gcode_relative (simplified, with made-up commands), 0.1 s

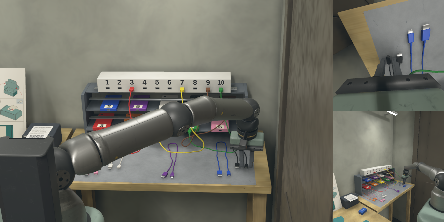R 597 -508 14, 14 -1 -99, 10 100 0, 20. Camera -1126 -412 978, 91 9 -40, 9 -100 -3

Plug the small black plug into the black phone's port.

G91 G1 X0.1 Y0.1 Z-0.4 A0.0 B0.0 C0.0 S4.1
